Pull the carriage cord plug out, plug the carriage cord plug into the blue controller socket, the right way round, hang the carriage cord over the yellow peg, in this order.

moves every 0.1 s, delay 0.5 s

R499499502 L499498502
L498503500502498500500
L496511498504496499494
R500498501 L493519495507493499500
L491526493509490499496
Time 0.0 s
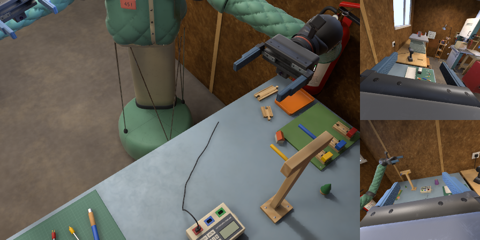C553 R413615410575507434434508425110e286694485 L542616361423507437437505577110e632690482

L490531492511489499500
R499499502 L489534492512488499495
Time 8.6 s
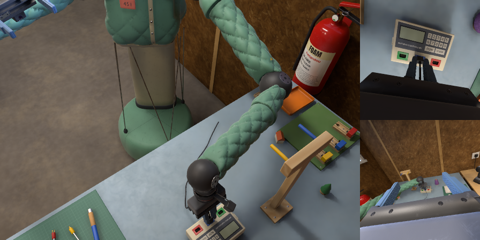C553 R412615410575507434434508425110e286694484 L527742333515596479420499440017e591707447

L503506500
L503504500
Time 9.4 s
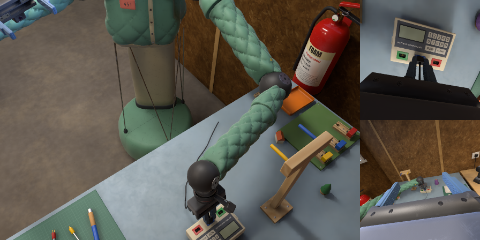C553 R413615410575507434434508425110e286694484 L527743333515597480420500440017e591707447

L500496502510500508500
L500497502511500508500
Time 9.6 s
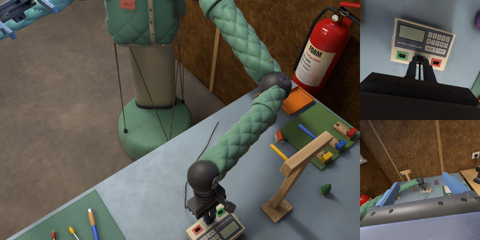C553 R413615410575507434434508425110e286694484 L527743333515597480420500440017e591707447

L501499502511500508500
L501499501510500507500
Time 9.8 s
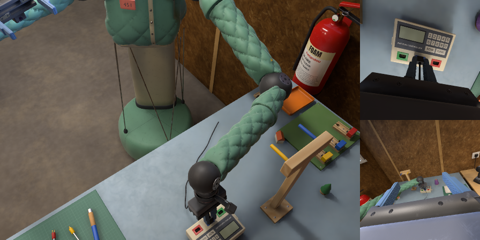C553 R413615409575507434434508425110e286694484 L527743333513598483420500440017e591707447

L501499501508500505500
L501498501505500504500
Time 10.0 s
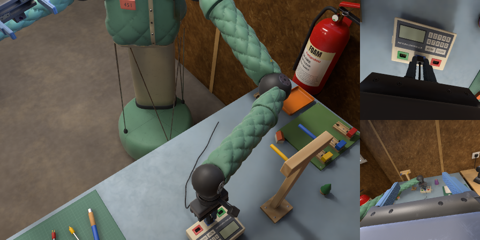C553 R413615410575507434434508425110e286694485 L527742333507599490420500440017e589707445

hold
hold
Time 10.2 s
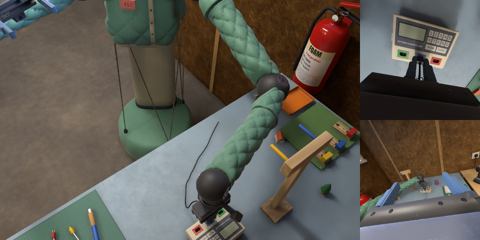C553 R412615410575507434434508425110e286694485 L527742333501600498420500440017e587706444

hold
hold
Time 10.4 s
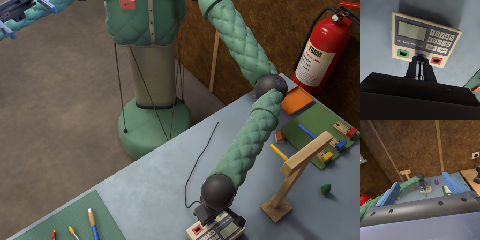C553 R413615410575507434434508425110e286694485 L527742333498600504420500440017e586706443

L501501500
L501502500
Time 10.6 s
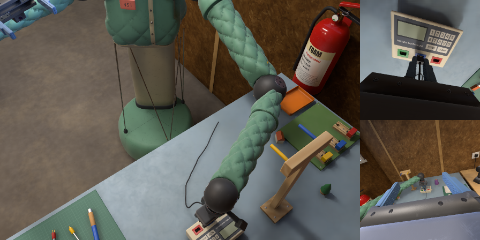C553 R413615410575507434434508425110e286694485 L527742333495600507420500440017e585706443

L501504501
L501505501
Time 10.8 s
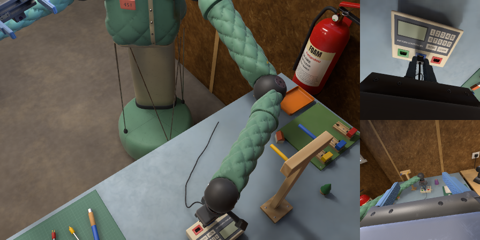C553 R413615410575507434434508425110e286694485 L527742333495600506420500440017e585706443

L501506501
L501508501
L501510501
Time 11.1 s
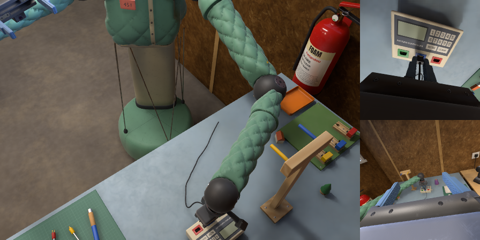C553 R413615410575507434434508425110e286694485 L527742333495600506420500440017e585706443

L501511501
hold
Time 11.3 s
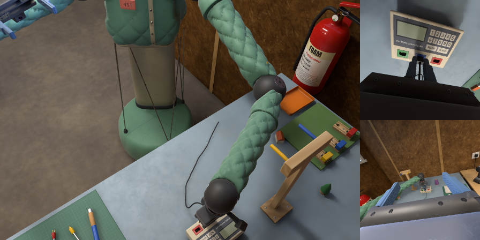C553 R413615410575507434434508425110e286694485 L527743333495600506420500440017e584707443

hold
L501505501
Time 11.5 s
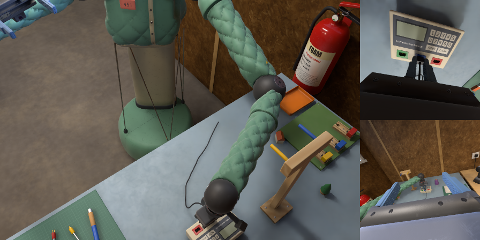C553 R413615410575507434434508425110e286694485 L527743333495600506420500440017e584707443

L501503501
L501500501
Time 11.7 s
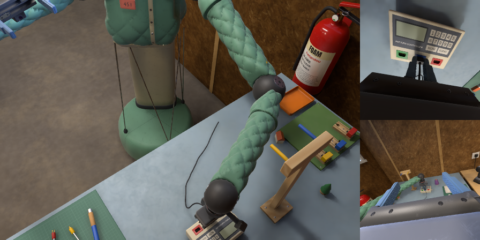C553 R413615410575507434434508425110e286694484 L527745333495600506420500440017e584707443

L501499501
L501498501
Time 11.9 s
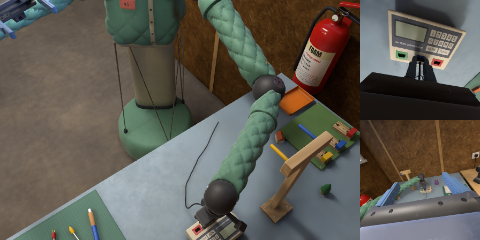C553 R413615410575507434434508425110e286694484 L527745333495600506420500440017e584707443

hold
hold
L501498501500500500523
